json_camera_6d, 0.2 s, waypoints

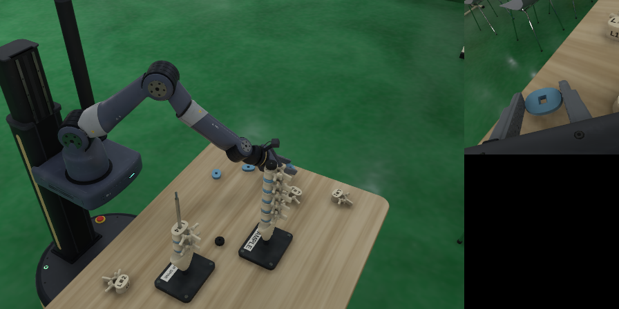R 204 42 1602, 81 26 53, 29 61 -74, 47. Base. Camera 1089, 0 -77 -63
{"arm": {"position": [0.204, 0.042, 1.602], "rotation": [0.510, -0.750, -0.421, 0.286, 0.609, -0.739], "gripper": 0.047}, "base": [0.000, 0.000, 0.000]}

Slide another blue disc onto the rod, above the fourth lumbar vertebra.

{"arm": {"position": [0.182, 0.031, 1.561], "rotation": [0.530, -0.724, -0.441, 0.234, 0.625, -0.745], "gripper": 0.042}, "base": [0.000, 0.000, 0.000]}
